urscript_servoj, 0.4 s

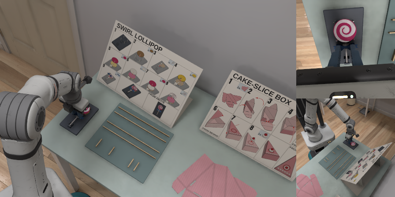R joints -43 15 122 0 42 25, 364 289 43, 0 0 -100, 32 -95 0, 22. Torso joints 375. Camera 150 -272 1053, 41 36 -84, 75 -65 9
servoj([-0.7588, 0.2682, 2.1378, 0.0001, 0.7297, 0.4284])
rq_move(204)
set_torso([0.375])

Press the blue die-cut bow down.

servoj([-0.7588, 0.2148, 2.1081, -0.0004, 0.8155, 0.4286])
